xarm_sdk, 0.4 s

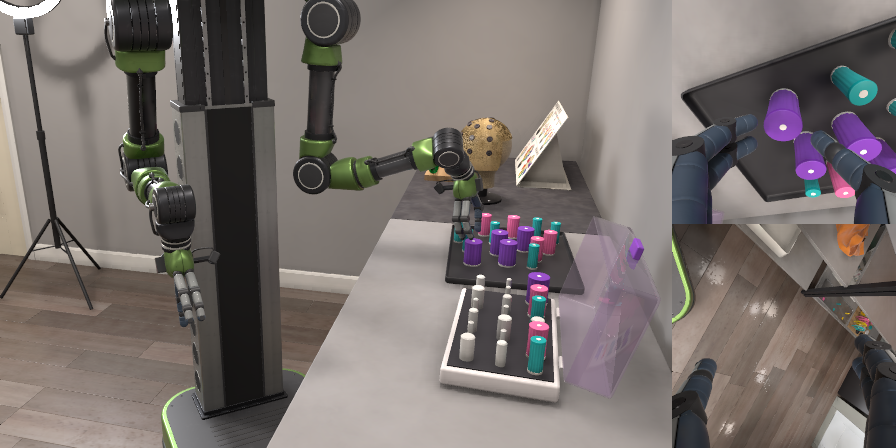R 334 -219 32, 50 0 -87, 87 0 50, 126, tips 0 -75 146, 12 74 147, -12 74 147. L 288 520 95, 18 10 -98, -49 87 0, 50, tips 0 35 146, 12 -33 147, -12 -33 146. Base. Camera 1506 -439 636, -85 40 -33, 43 90 0
right.set_servo_cartesian([334.5, -219.1, 32.4, 150.3, -0.2, 89.8])
right.set_gripper_position(850)
right.move_thumb(0.0, -74.9, 145.6)
right.move_index(11.5, 73.7, 146.7)
right.move_middle(-11.5, 73.7, 146.7)
left.set_servo_cartesian([287.8, 520.1, 95.2, 179.9, 12.0, -151.0])
left.set_gripper_position(340)
left.move_thumb(0.0, 34.5, 145.8)
left.move_index(11.5, -33.2, 146.7)
left.move_middle(-11.5, -32.8, 146.5)
base.move(0.0, 0.0, 0.0)

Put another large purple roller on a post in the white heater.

right.set_servo_cartesian([334.3, -219.1, 32.4, 150.3, -0.2, 89.8])
right.move_index(11.5, 73.6, 146.8)
right.move_middle(-11.5, 73.6, 146.8)
left.set_servo_cartesian([293.2, 523.7, 63.5, 179.9, 11.9, -151.0])
left.set_gripper_position(338)
left.move_index(11.5, -33.3, 146.6)
left.move_middle(-11.5, -32.9, 146.4)
base.move(-0.1, 0.0, 0.0)
